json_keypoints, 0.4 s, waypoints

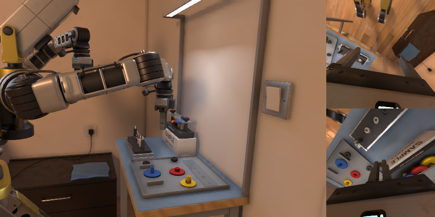R 529 -129 918, 0 0 -100, 76 65 0, 10. L 292 137 1064, 0 0 -100, 0 100 0, 110. Base. Camera -40 -886 1168, 59 79 -18, 80 -59 3
{"right": {"points": [528.9, -128.5, 1037.7, 517.5, -138.5, 917.8, 540.1, -119.3, 917.7]}, "left": {"points": [292.0, 136.7, 1184.0, 291.9, 201.8, 1064.1, 292.1, 71.8, 1064.0]}, "base": [0.0, 0.0, 0.000]}

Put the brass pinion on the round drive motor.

{"right": {"points": [495.8, 1.4, 1023.7, 485.9, -2.1, 903.7, 505.7, 4.6, 903.7]}, "left": {"points": [292.0, 137.0, 1183.7, 291.9, 201.9, 1063.7, 292.1, 71.9, 1063.7]}, "base": [-0.1, 0.0, 0.000]}
